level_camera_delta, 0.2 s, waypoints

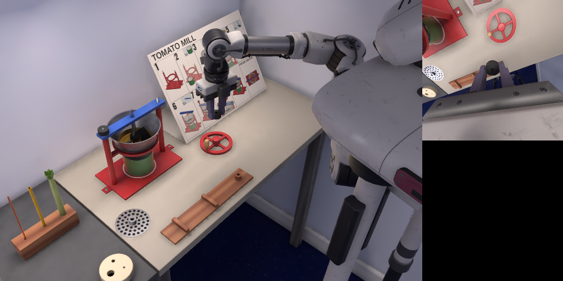R 15 787 1024, 1 100 -1, 80 0 59, 28. Base. Camera 1802, 0 66 75, 100 0 0

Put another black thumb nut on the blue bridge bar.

R455474509501482501473
